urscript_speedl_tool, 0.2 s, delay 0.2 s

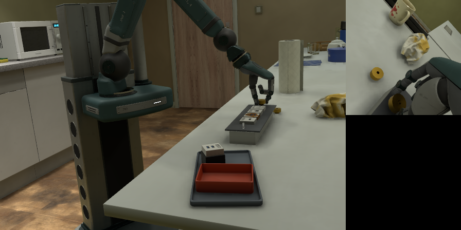R 279 259 1145, 0 100 0, 96 0 -27, 5, tips 3 32 125, 27 61 126, 6 44 71. Base. Camera 318, -2 24 97, 100 8 0

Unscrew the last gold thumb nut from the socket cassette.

speedl(in_tool([0.000, 0.000, 0.000, 0.00, 0.00, 0.00]), a=5)
rq_move(240)
set_thumb([-0.009, -0.014, 0.000])
set_index([0.013, 0.015, -0.001])
set_middle([0.000, 0.000, 0.000])
set_base([0.000, 0.000, 0.00])
